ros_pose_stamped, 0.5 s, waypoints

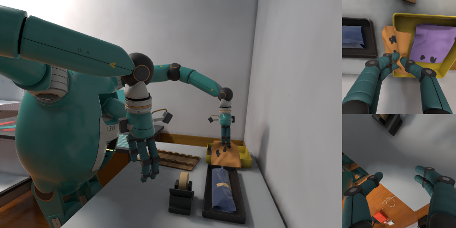R 361 -340 201, -1 21 -98, 64 -75 -16, 70, tips 0 -44 145, 12 43 146, -12 43 147. L 621 234 114, 9 1 -100, 5 100 1, 0, tips 0 10 145, 12 -5 146, -12 -5 147. Base. Camera 507 -841 420, -15 97 -17, 99 16 5
right_pose: {position: {x: 0.3607, y: -0.3401, z: 0.2007}, orientation: {x: -0.934, y: -0.341, z: -0.032, w: 0.099}}
right_gripper: {position: 0.0697}
right_thumb: {thumb_x: 0.0000, thumb_y: -0.0441, thumb_z: 0.1453}
right_index: {index_x: 0.0115, index_y: 0.0426, index_z: 0.1464}
right_middle: {middle_x: -0.0115, middle_y: 0.0426, middle_z: 0.1468}
left_pose: {position: {x: 0.6212, y: 0.2344, z: 0.1137}, orientation: {x: 0.027, y: 0.999, z: 0.004, w: 0.046}}
left_gripper: {position: 0.0000}
left_thumb: {thumb_x: 0.0000, thumb_y: 0.0102, thumb_z: 0.1452}
left_index: {index_x: 0.0115, index_y: -0.0052, index_z: 0.1464}
left_middle: {middle_x: -0.0115, middle_y: -0.0047, middle_z: 0.1466}
base: {forward: 0.0000, left: 0.0000, turn_left: 0.000}

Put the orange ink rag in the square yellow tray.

right_pose: {position: {x: 0.3605, y: -0.3398, z: 0.2005}, orientation: {x: -0.934, y: -0.341, z: -0.032, w: 0.099}}
right_gripper: {position: 0.0695}
right_thumb: {thumb_x: 0.0000, thumb_y: -0.0436, thumb_z: 0.1452}
right_index: {index_x: 0.0115, index_y: 0.0433, index_z: 0.1462}
right_middle: {middle_x: -0.0115, middle_y: 0.0433, middle_z: 0.1466}
left_pose: {position: {x: 0.6254, y: 0.3351, z: 0.0769}, orientation: {x: 0.027, y: 0.999, z: 0.003, w: 0.036}}
left_gripper: {position: 0.0007}
left_thumb: {thumb_x: 0.0000, thumb_y: -0.0058, thumb_z: 0.1374}
left_index: {index_x: 0.0115, index_y: 0.0074, index_z: 0.1406}
left_middle: {middle_x: -0.0115, middle_y: 0.0078, middle_z: 0.1409}
base: {forward: -0.0001, left: 0.0000, turn_left: 0.000}
